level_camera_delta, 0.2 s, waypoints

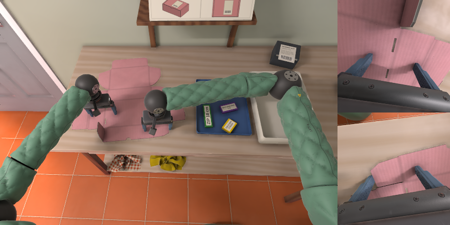R -79 840 428, -5 100 0, -100 -5 -8, 100. L -338 841 512, 0 100 0, -100 0 -8, 100. Base. Camera 856, -3 86 52, 100 3 0

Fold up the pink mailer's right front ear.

R497496500500500500499 L500512500500500500500 B500500500
